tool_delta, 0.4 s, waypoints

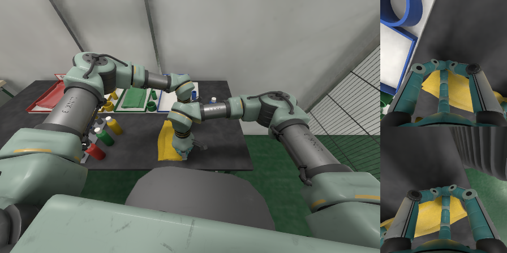R -27 540 257, 0 99 -10, -86 -5 -52, 2, tips 0 -9 144, 7 -2 141, -5 9 143. L -29 539 465, 0 99 10, 88 5 -48, 2, tips 0 10 144, 5 1 142, -10 -4 144. Base. Head 8 52. Camera 1384, 0 79 61, 100 0 0

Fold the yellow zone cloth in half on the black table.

R506497496500500500521t500490502i511512506m488501503 L506503497500500500521t500509502i512490505m493495503 B500500500
